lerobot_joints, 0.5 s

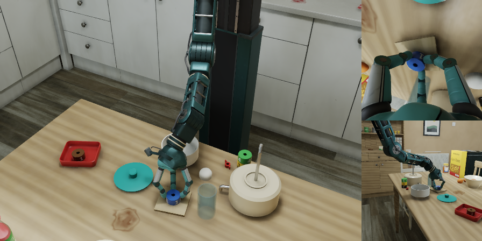R joints -24 16 60 -44 -40 -99, 547 164 32, 27 18 -95, -88 45 -16, 35, tips 0 -32 152, 11 6 150, -29 17 152. Torso joints 766. Camera 1231 670 1009, -64 -44 -63, -56 83 -1
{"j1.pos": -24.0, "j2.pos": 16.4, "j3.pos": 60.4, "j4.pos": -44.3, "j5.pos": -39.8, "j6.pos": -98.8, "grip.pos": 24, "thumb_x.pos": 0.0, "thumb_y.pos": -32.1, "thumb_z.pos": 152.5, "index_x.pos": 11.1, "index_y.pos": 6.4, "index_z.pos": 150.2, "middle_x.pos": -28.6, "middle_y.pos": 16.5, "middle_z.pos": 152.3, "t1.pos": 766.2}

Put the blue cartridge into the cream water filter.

{"j1.pos": -24.9, "j2.pos": 12.2, "j3.pos": 80.7, "j4.pos": -31.4, "j5.pos": -49.6, "j6.pos": -117.3, "grip.pos": 14, "thumb_x.pos": 0.0, "thumb_y.pos": -24.6, "thumb_z.pos": 150.5, "index_x.pos": 8.3, "index_y.pos": 4.4, "index_z.pos": 148.3, "middle_x.pos": -19.9, "middle_y.pos": 11.3, "middle_z.pos": 149.6, "t1.pos": 766.2}
